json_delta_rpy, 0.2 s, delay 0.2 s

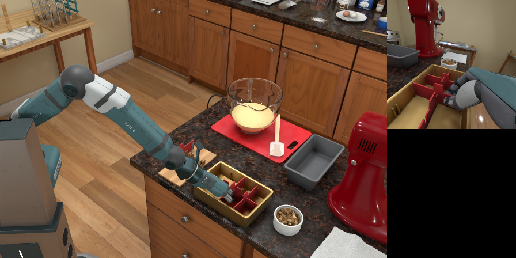R -76 -684 959, 33 -44 -84, -75 -66 5, 0, tips 15 40 124, 21 53 126, 5 55 125. Base. Camera -985 -514 1915, 80 -5 -60, -5 -100 1

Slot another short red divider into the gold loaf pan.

{}
